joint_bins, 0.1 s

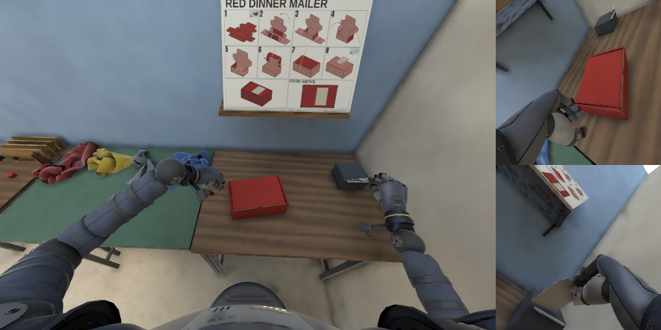R joints -26 34 16 106 53 12 -20, 496 -462 1040, 86 -15 -49, 50 0 87, 0, tips 15 42 124, 21 52 126, 4 54 126, -12 46 121, -28 49 109. L joints 30 43 -42 120 46 -71 12, 469 128 1009, 0 0 -100, -75 66 0, 16, tips 15 -32 125, 21 -62 125, 4 -62 125, -13 -62 122, -28 -65 109. Torso joints 836. Base. Head 1 49. Camera 127 1 1545, 66 1 -75, 1 -100 0

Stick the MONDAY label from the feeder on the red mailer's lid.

127 117 126 138 124 122 122 0 128 128 128 128 128 128 128 128 128 128 128 128 128 128 128 128 128 128 128 128 128 128 42 128 128 128 128 128 128 128 128 128 128 128 128 128 128 128 128 128 128 128 128 128
